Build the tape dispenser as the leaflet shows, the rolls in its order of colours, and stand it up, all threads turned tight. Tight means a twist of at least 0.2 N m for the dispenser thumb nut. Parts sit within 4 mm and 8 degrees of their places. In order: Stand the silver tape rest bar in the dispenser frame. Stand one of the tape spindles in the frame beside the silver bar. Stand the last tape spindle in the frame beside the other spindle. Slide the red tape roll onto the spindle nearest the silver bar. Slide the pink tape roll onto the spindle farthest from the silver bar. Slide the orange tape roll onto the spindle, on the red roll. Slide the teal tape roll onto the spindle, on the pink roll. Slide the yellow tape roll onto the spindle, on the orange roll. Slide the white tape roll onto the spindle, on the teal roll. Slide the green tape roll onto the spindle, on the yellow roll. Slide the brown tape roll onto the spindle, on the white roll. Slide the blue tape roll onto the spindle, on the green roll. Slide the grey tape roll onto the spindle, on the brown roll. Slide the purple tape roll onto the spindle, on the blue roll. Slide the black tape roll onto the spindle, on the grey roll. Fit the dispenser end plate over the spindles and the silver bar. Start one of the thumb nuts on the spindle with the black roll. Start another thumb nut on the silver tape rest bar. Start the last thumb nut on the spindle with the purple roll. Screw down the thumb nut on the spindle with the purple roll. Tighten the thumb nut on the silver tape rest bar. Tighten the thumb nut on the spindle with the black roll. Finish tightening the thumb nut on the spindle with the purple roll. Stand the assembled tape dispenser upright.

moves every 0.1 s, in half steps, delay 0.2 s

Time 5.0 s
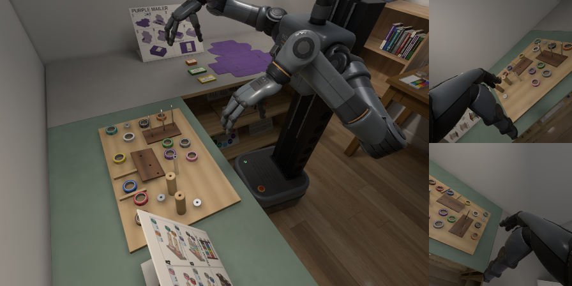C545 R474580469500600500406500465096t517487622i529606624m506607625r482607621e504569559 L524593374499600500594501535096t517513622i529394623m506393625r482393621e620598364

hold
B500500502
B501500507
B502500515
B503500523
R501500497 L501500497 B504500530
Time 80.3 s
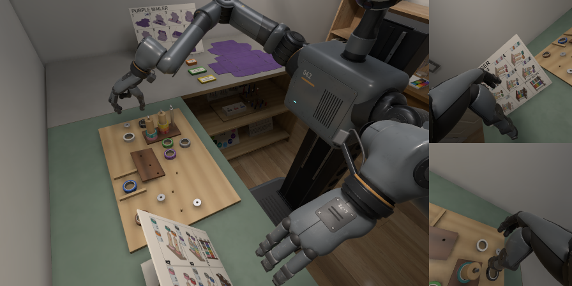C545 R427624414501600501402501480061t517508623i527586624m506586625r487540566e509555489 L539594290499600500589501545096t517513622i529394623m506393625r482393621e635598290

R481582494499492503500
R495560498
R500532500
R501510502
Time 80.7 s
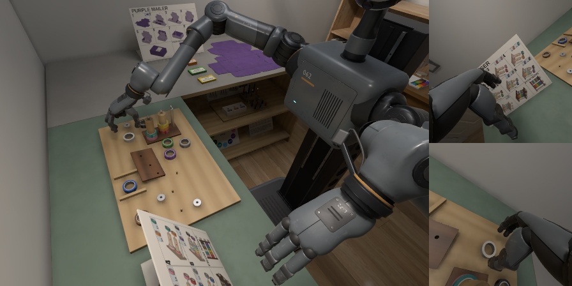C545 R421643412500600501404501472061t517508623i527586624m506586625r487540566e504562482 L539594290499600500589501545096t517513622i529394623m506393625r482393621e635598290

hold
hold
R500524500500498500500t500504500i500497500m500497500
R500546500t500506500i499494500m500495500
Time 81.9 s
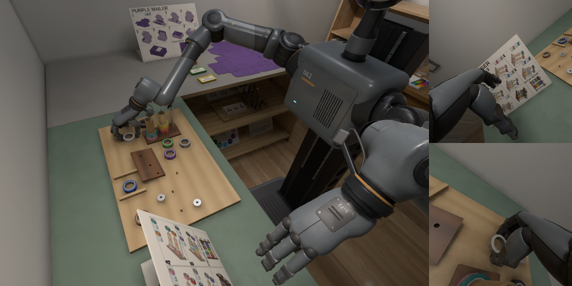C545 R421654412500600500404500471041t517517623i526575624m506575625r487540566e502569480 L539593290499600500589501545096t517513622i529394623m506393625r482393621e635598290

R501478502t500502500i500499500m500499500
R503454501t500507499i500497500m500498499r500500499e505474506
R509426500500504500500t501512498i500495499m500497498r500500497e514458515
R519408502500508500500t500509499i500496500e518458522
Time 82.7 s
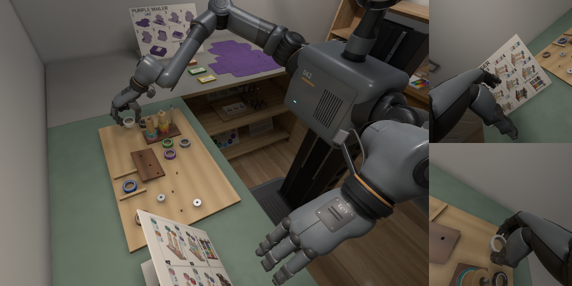C545 R427632413499600500403499478038t517519623i526573625m506573624r487541563e506559486 L539594290499600500589501545096t517513622i529394623m506393625r482393621e635598290

R566468507499512498500
R550494506502510499500r500501497
R526510503
R507512501
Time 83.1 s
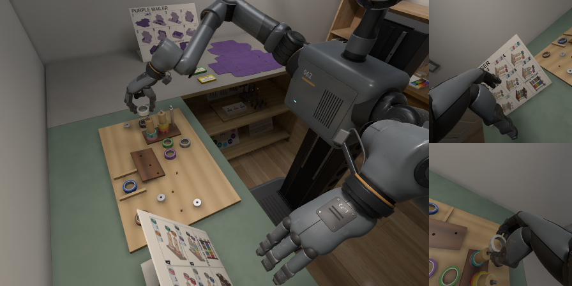C545 R441621414499600500401499487037t517519623i526573625m506572625r487541560e513554494 L539593290499600500589501545096t517513622i529394623m506393625r482393621e635598290

R500508500r500501498
hold
hold
R500512500495500498500
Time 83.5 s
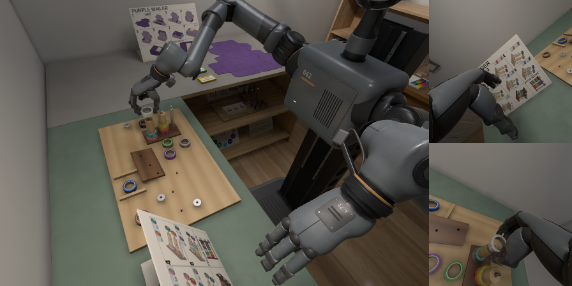C545 R443623415499600501401499489037t517519623i526573625m506572625r487542557e513554495 L539594290499600500589501545096t517513622i529394623m506393625r482393621e635598290

R501524502489500496500
R499532503
R500538500e496504496
R500552500
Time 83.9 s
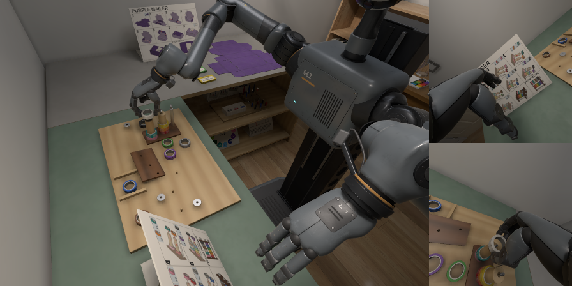C545 R443626415501600496401501489037t517519623i526573625m506572625r486542556e513555496 L539594290499600500589501545096t517513622i529394623m506393625r482393621e635598290

R500566500
R500568500
R500558500
R500534500498500501500
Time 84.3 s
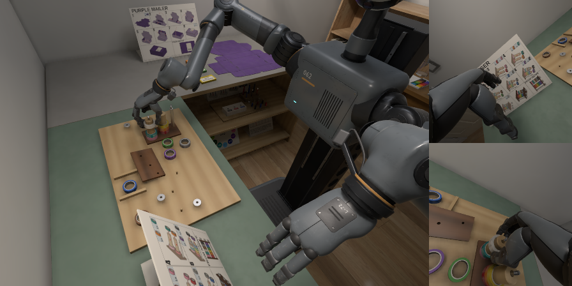C545 R444639415501600496401501489037t517519623i526573625m506572625r486542556e511558495 L539594290499600500589501545096t517513622i529394623m506393625r482393621e635598290

hold
hold
hold
hold
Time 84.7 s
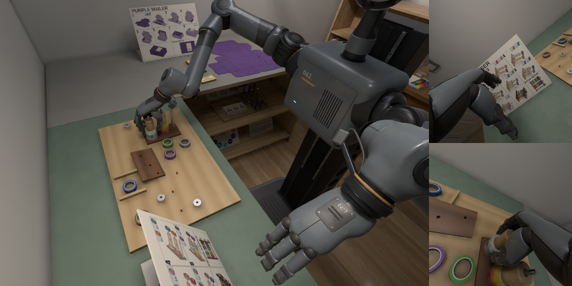C545 R444645414501600495401501489037t517519623i526573625m506572625r486542556e510561493 L539593290499600500589501545096t517513622i529394623m506393625r482393621e635598290

R500500500t500505499i500497499m500497499
R500502500t500499500i500499500m500499500
Ri500501500m500501500
Rt500499500i500502500m500502500
R501498502t500499500i500503500m500503500
R501492502t500498500i500503500m500503500
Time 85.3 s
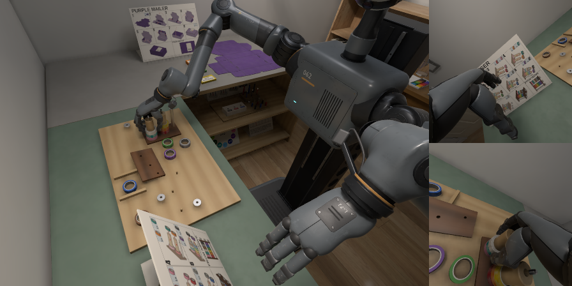C545 R443645414501600495401500489040t517517623i526574625m506573625r486542556e510561493 L539593290499600500589501545096t517513622i529394623m506393625r482393621e635598290

R502474499500496500500t500492500i501508500m500509500r500499504
R505452497501488502500t500491500i501510500m500511500r500498506
R520428490503472501500r500498508e523470520
R534418483503458501500m500504500e530464525
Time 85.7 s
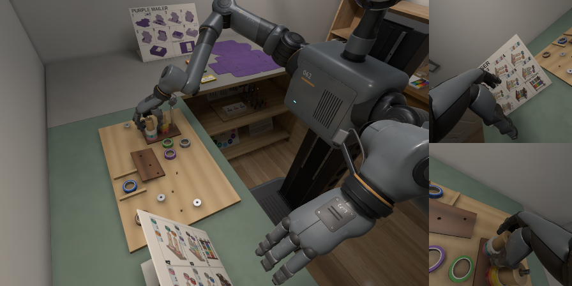C545 R444641414501600495401500486051t517513623i527580625m506580625r487542558e510561494 L539594290499600500589501545096t517513622i529394623m506393625r482393621e635598290

R553448476503446501500i500501500r500500504
R564492471504440500500
R556544472503444501500
R541580480503454501500r500500501
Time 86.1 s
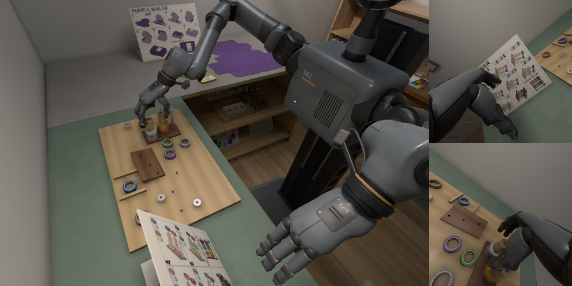C545 R453628410501600498411500453062t517508623i527586625m506586625r487540565e516555499 L539593290499600500589501545096t517513622i529394623m506393625r482393621e635598290

R522580491503468501500
R510562497500482500500
R504532500
R502510499500498500500
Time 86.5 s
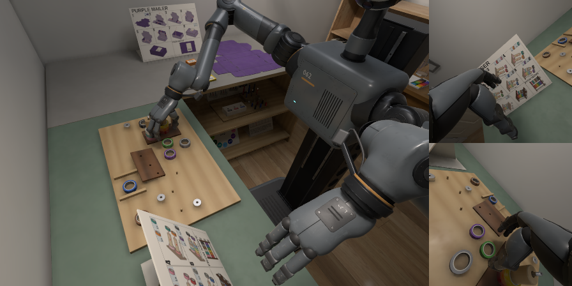C545 R460643407500600501430500429062t517507623i527586625m506586625r487540567e515559499 L539594290499600500589501545096t517513622i529394623m506393625r482393621e635598290

R500500500
hold
R498504501t500504500i500497500m500497500
R498522501t500506500i500495500m500495500
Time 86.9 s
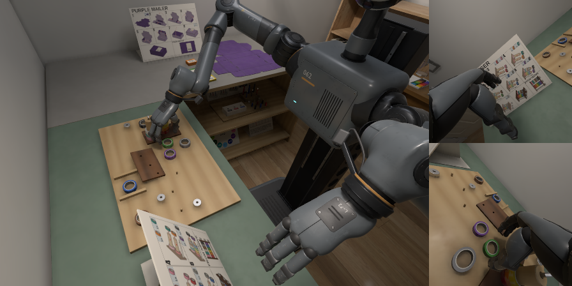C545 R461645407500600501431500427062t517507623i527586625m506586625r487540567e514560499 L539593290499600500589501545096t517513622i529394623m506393625r482393621e635598290

R500542500i500495500m500495500
R500542500t500505500i500495500m500495500
R500530500t500504500i500495500m500495500
R500514500498500501500t500504500i500495500m500495500
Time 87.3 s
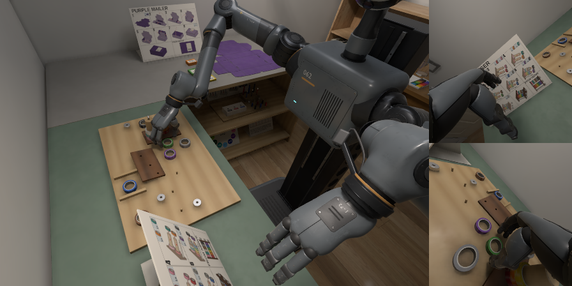C545 R461651407500600501431501427052t517513623i527581625m506581625r487540567e512562498 L539593290499600500589501545096t517513622i529394623m506393625r482393621e635598290

R501504502t500504500i500495500m500495500
Rt500504500i500495500m500495500
R500500500t500504500i500495500m500495500
Rt500499500i500499500m500495500
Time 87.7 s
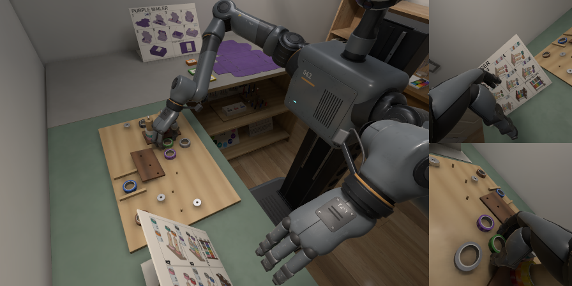C545 R461654407500600500431500427042t517517623i526575625m506575625r487540567e511565498 L539593290499600500589501545096t517513622i529394623m506393625r482393621e635598290

R500496500t500503500i500499500m500499500
R500480500t501508499i500497499m500498499r500500498e504482498
R498460501500502500500t501514498i500495499m500496498r500500497
R498432505500514500500t501510498m500496498
R497414513500528500500t501511498i500494499m500495498r500500497
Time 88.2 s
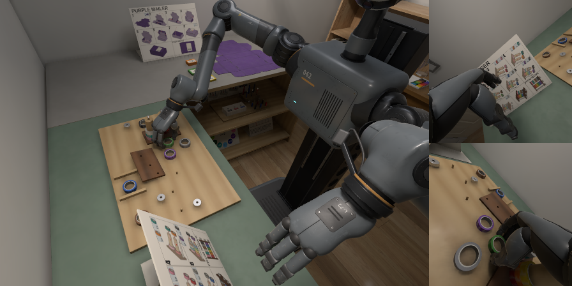C545 R460653407500600500431500427039t517517624i526574625m506573625r487540566e512563498 L539594290499600500589501545096t517513622i529394623m506393625r482393621e635598290

R494410523500542500500i499493499r500500497
R487414533502554499500t501512498m500494499
R484428539502558499500r500500497
R483442542500558500500
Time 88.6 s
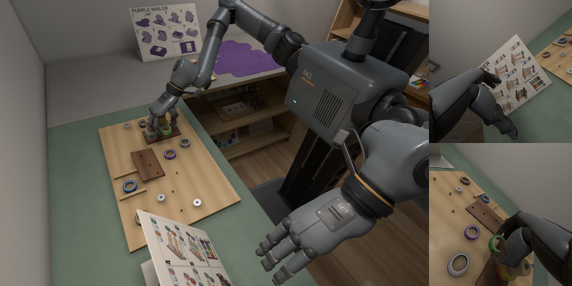C545 R459636410499600499418499443038t517519623i526574624m506573624r487540562e517558502 L539593290499600500589501545096t517513622i529394623m506393625r482393621e635598290

R482456545500558500500r500501497
R483470546502554499500e504488498
R486488538502542499500e500490496
R488502526500530500500r500501498
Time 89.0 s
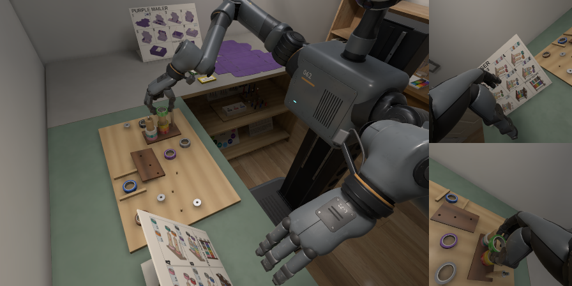C545 R456622419499600499401499483038t517519623i526573625m506572625r487541559e520555504 L539594290499600500589501545096t517513622i529394623m506393625r482393621e635598290

R494512514500516500500
R498512505
R500508500
hold
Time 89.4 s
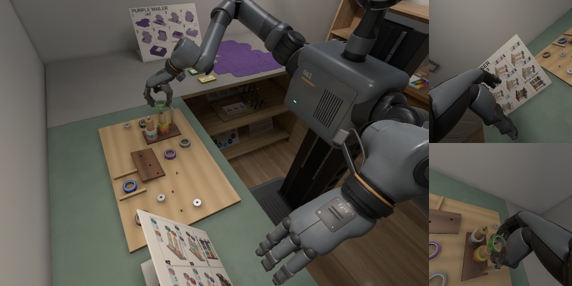C545 R453622425500600499400500506038t517519623i526573625m506572625r487542557e520554504 L539594290499600500589501545096t517513622i529394623m506393625r482393621e635598290

hold
hold
R500510500502500499500
R500522500
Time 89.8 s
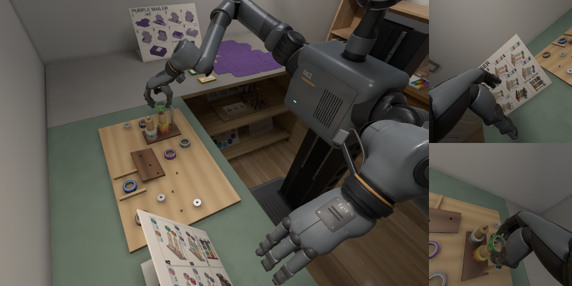C545 R453623425500600500400500507038t517519623i526573625m506572625r487542556e520554504 L539594290499600500589501545096t517513622i529394623m506393625r482393621e635598290

R500530500
R500536500
R500546500
R500554500
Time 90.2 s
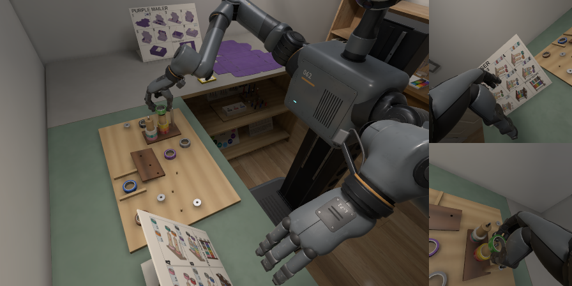C545 R453628425500600500400500507038t517519623i526573625m506572625r487542556e519555503 L539594290499600500589501545096t517513622i529394623m506393625r482393621e635598290

R500550500
R500542500
R500524500
hold
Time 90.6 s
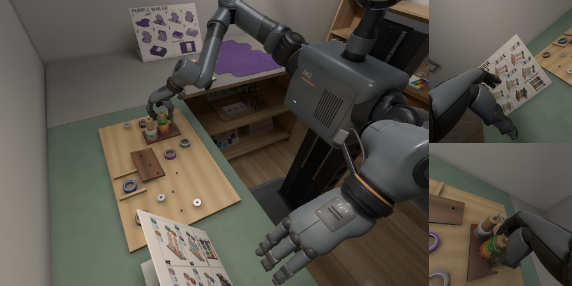C545 R453639425500600500400500507038t517519623i526573625m506572625r487542556e516558501 L539594290499600500589501545096t517513622i529394623m506393625r482393621e635598290

hold
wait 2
R500502500t500509499i500495499m500496499r500501500
Rt500503500i500498500m500499500r500501500
Rt500499500i500501500m500501500r500499500
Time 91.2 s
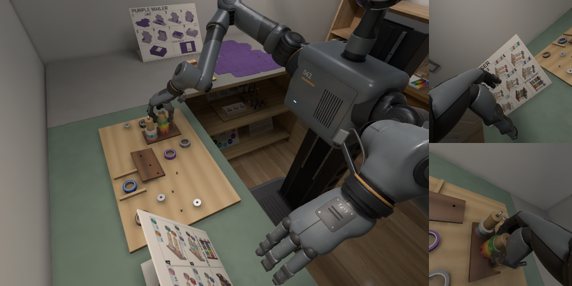C545 R453641425500600500400500506038t517519623i526573625m506572625r487542556e515559501 L539594290499600500589501545096t517513622i529394623m506393625r482393621e635598290

Rt500499500i500502500r500499500
R500498500t500498500i500502500m500502500
R500492500t500498500i500502500m500503500
R500472500500498500500t500495500i501506500m500507500r500500502
R501448497500494500500t500491500i501510500m500511500r500499505e516478510
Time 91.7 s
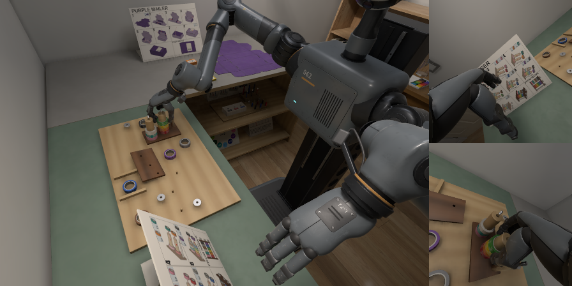C545 R453641425500600500400500506042t516516623i526575625m506574625r487542556e515559501 L539593290499600500589501545096t517513622i529394623m506393625r482393621e635598290

R501416493500488500500t500493500r500499507
R502394486500484500500r500498506
R503390470500478500500r500499505
R501398448500470500500r500500503
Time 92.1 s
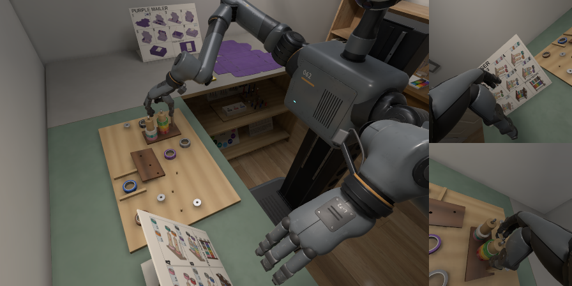C545 R453629424500600500400500502058t516509623i527584625m506584625r487541561e518556503 L539594290499600500589501545096t517513622i529394623m506393625r482393621e635598290

R500426420502460499500
R500464397502454499500r500500501e466478445
R500502386500452500500r500500501e459486435
R500532388498452501500e457500432
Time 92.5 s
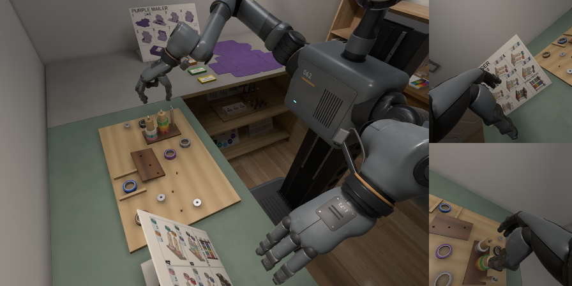C545 R454609413500600500402500479061t516508623i527586625m506586625r487540566e518551500 L539593290499600500589501545096t517513622i529394623m506393625r482393621e635598290

R502552392498454501500e456512430
R502560396498454501500e457520427
R500566397498454501500e461524421
R501570399498454501500
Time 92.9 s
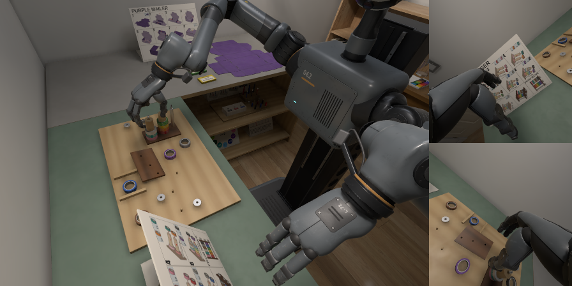C545 R454613388500600501416501446061t516508623i527586625m506586625r487540567e509550485 L539594290499600500589501545096t517513622i529394623m506393625r482393621e635598290

R501572399498454501500
R501568399498454501500
R500566397498454501500
R500564397498454501500
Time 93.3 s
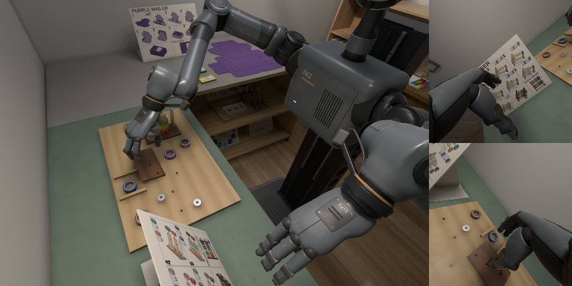C545 R454628366500600501440501420061t516508623i527586625m506586625r487540567e501557467 L539594290499600500589501545096t517513622i529394623m506393625r482393621e635598290

R499556395498454501500
R499546398498456501500
R500532415498464501500
R502518437500474500500
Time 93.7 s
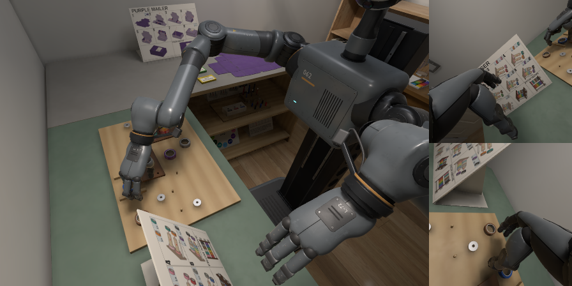C545 R454641343500600501472501404061t516508623i527586625m506586625r487540567e499571444 L539593290499600500589501545096t517513622i529394623m506393625r482393621e635598290

R501508466501486502500
R502504490
R498500501498500501500
hold
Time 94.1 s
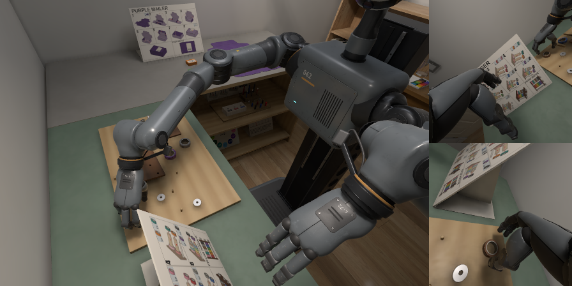C545 R454645328500600501493501400061t516508623i527586625m506586625r487540567e505582423 L539594290499600500589501545096t517513622i529394623m506393625r482393621e635598290

hold
R500522500t500503500i500498500m500498500
R500544500t500506500i500495500m500495500
R500544500
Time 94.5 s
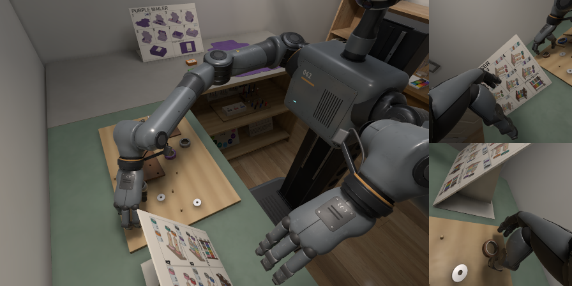C545 R454645328500600500493500400061t516508623i527586625m506586625r487540567e505582423 L539593290499600500589501545096t517513622i529394623m506393625r482393621e635598290

R499532503t500505500i500495500m500495500
R501516502t500504500i500495500m500495500
Rt500504500i500495500m500495500
Rt500504500i500495500m500494500
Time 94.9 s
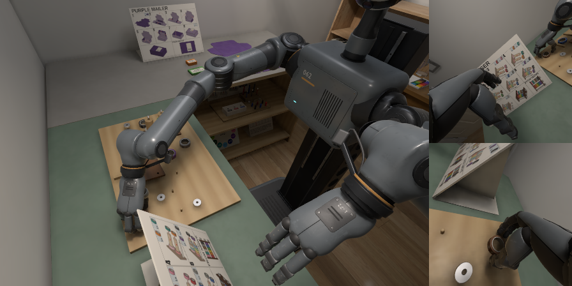C545 R454654328500600500493500400051t516513623i527581625m506581625r487540567e507587421 L539594290499600500589501545096t517513622i529394623m506393625r482393621e635598290

Rt500504500i500495500m500494500
Rt500504500i500495500m500494500
R500496500t500499500i500499500m500499500
R500476500t501504500i500499500m500498499r500500499e496480504
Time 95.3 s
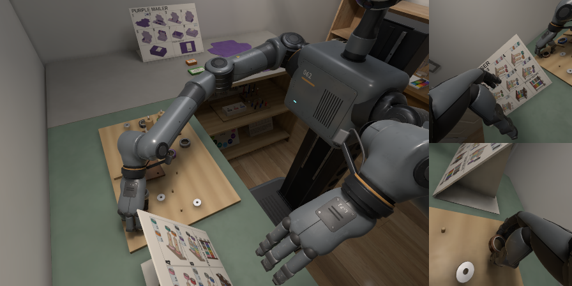C545 R454654328500600500493500400040t516517624i526575625m506574625r487540567e507588422 L539593290499600500589501545096t517513622i529394623m506393625r482393621e635598290

R498456505t501510498i500497499m500497498r500500497e488468517
R494444537t501513498i500495499m500495498e469458555
R490444574500498500500r500500497
R486446598t501511498i499493499m500493498r500500497
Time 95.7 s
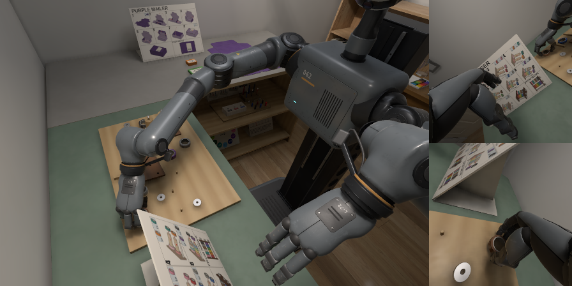C545 R454649329499600500493500400039t517518624i526574625m506573625r487540566e505584423 L539594290499600500589501545096t517513622i529394623m506393625r482393621e635598290

R488454606r500500497
R488456606r500500497e488462606
R488458606m500494499r500500497
R486460607
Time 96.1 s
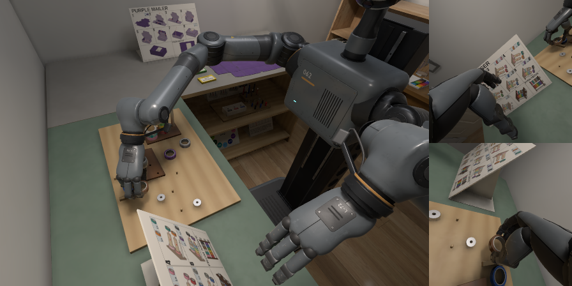C545 R451638348499600500493500400037t517519623i526573625m506572624r487540562e498575446 L539593290499600500589501545096t517513622i529394623m506393625r482393621e635598290

R485462610t501512498r500501498
R486464612e516480586
R486466612e522476581
R485470610r500501499
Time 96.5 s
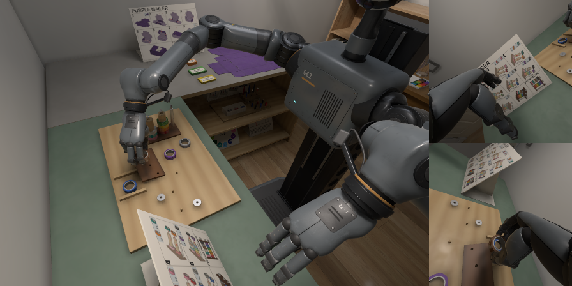C545 R449629371499600500493500400037t517519623i526573625m506572625r487540559e499569468 L539594290499600500589501545096t517513622i529394623m506393625r482393621e635598290

R485474610
R485480610
R485486605
R489494586502500499500e524490539
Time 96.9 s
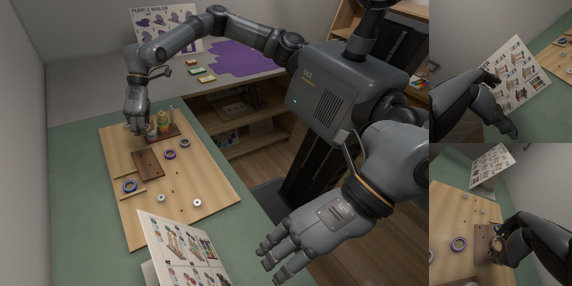C545 R446623395499600500493500400037t517519623i526573625m506572625r487542557e504565485 L539594290499600500589501545096t517513622i529394623m506393625r482393621e635598290

R493502557
R496506529
R498510510
R498508501
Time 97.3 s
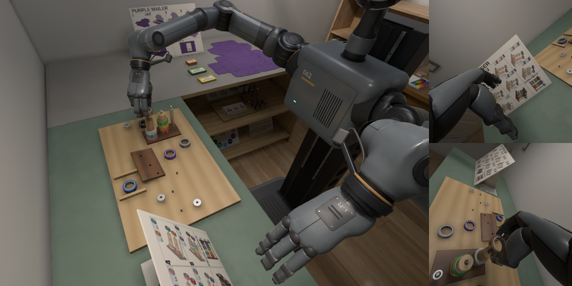C545 R443621414499600500493500400037t517519623i526573625m506572625r487542557e510564495 L539593290499600500589501545096t517513622i529394623m506393625r482393621e635598290

hold
hold
hold
R502512499501500497500
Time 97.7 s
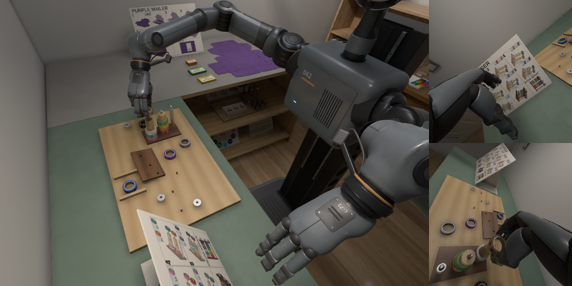C545 R443623415499600501493501400037t517519623i526573625m506572625r487542557e510564495 L539593290499600500589501545096t517513622i529394623m506393625r482393621e635598290

R502524499
R500532500
R498536501
R500544500
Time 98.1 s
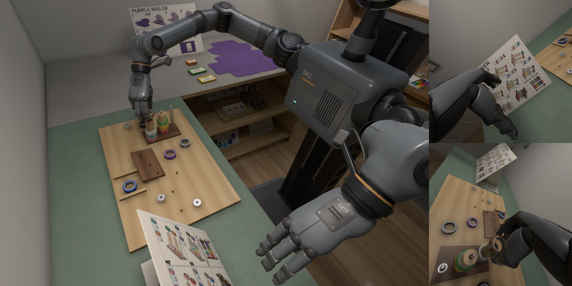C545 R443626415501600501493501400037t517519623i526573625m506572625r487542557e509565495 L539594290499600500589501545096t517513622i529394623m506393625r482393621e635598290

R500552500
R500552500
R500542500
R501524502
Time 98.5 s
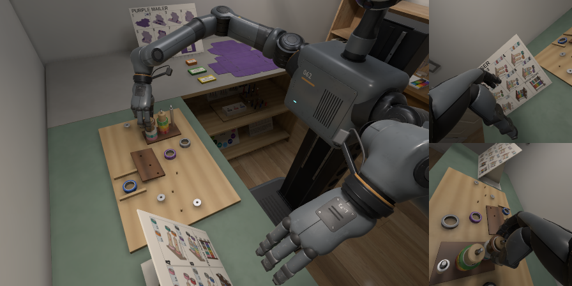C545 R443637415501600501493501400037t517519623i526573625m506572625r487542557e508569494 L539593290499600500589501545096t517513622i529394623m506393625r482393621e635598290

hold
hold
hold
hold
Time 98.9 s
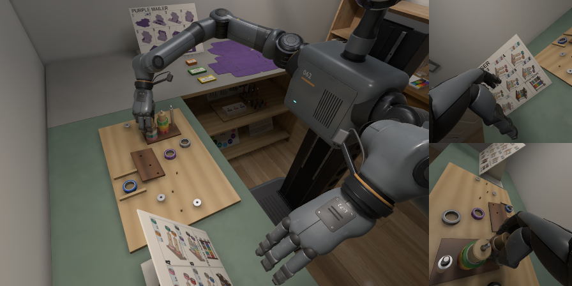C545 R443641415501600501493501400037t517519623i526573625m506572625r487542557e508571494 L539593290499600500589501545096t517513622i529394623m506393625r482393621e635598290

R500500500t500507499i500497499m500497499
Rt500501500i500499500m500499500
Rt500499500i500501500m500501500
Rt500498500i500502500m500502500
Rt500498500i500502500m500502500
R500494500t500498500i500503500m500503500
